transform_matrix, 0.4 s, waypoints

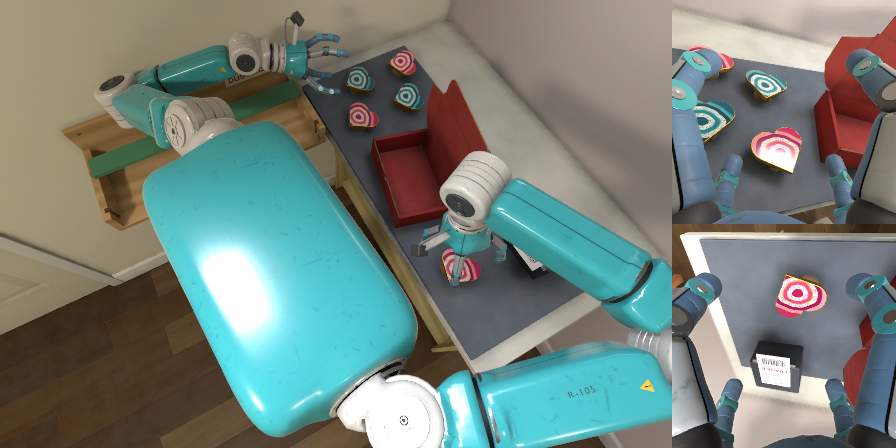R 303 -135 226, 14 -22 -97, 78 62 -3, 111, tips 0 -63 123, 62 0 123, 0 62 123, -62 0 123. L 368 393 196, 87 -40 -28, 6 -47 88, 112, tips 0 62 123, 63 0 123, 0 -63 123, -62 0 123. Base. Camera 5 -165 830, 20 31 -93, 84 -54 1
right matrix: -0.609 0.781 0.136 0.303 0.750 0.623 -0.221 -0.135 -0.258 -0.033 -0.966 0.226; gripper: 0.111; thumb: 0.000 -0.063 0.123; index: 0.062 0.000 0.123; middle: 0.000 0.062 0.123; ring: -0.062 0.000 0.123
left matrix: 0.480 0.063 0.875 0.368 0.785 -0.475 -0.397 0.393 0.390 0.878 -0.278 0.196; gripper: 0.112; thumb: 0.000 0.062 0.123; index: 0.063 0.000 0.123; middle: 0.000 -0.063 0.123; ring: -0.062 0.000 0.123
base: 0.000 0.000 0.000

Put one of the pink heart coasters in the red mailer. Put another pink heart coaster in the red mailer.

right matrix: -0.770 0.632 0.090 0.318 0.630 0.775 -0.053 -0.159 -0.103 0.016 -0.995 0.183; gripper: 0.112; thumb: 0.000 -0.062 0.123
left matrix: 0.386 0.386 0.838 0.451 0.922 -0.187 -0.339 0.363 0.026 0.903 -0.428 0.158; thumb: 0.000 0.063 0.123; ring: -0.063 0.000 0.123
